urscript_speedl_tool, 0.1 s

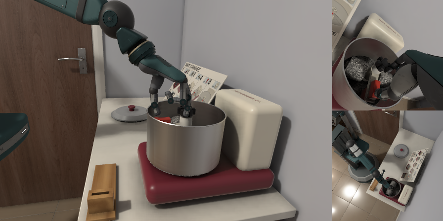R 18 166 473, 6 100 -2, 99 -6 -13, 34, tips 15 15 125, 13 85 126, 6 43 74. Base. Camera 1149, 1 33 94, 100 -4 0

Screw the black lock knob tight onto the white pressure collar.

speedl(in_tool([0.066, -0.031, -0.001, -0.03, -0.22, -0.45]), a=5)
rq_move(178)
set_thumb([0.000, 0.000, 0.000])
set_index([-0.001, -0.014, -0.002])
set_middle([0.000, 0.000, 0.000])
set_base([0.000, 0.000, 0.00])
